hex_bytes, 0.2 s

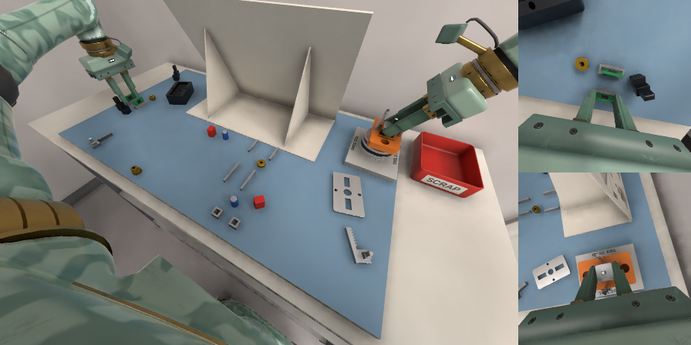R 286 232 308, -43 87 25, 49 0 87, 28. L -427 291 548, 0 100 0, -50 0 -86, 31. Base. Head 30 52. Camera 327, 0 79 62, 100 0 0

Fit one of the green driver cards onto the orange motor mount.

80380A8017FB8057FE9D0800800800800800800CE4800800800800800
